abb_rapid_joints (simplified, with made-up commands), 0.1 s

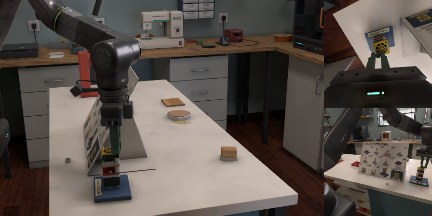R joints 37 54 56 0 70 -27, 534 -438 124, 0 0 -100, 16 99 0, 15. Torso joints 444. Base. Camera 504 -1413 519, 14 95 -29, 99 -15 -2
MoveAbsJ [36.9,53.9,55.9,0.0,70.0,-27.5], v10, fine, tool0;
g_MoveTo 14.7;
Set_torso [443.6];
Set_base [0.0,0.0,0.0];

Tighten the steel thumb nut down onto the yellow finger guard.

MoveAbsJ [36.9,53.9,55.9,0.0,70.1,2.1], v10, fine, tool0;
g_MoveTo 7.8;
Set_base [0.0,-0.2,0.0];
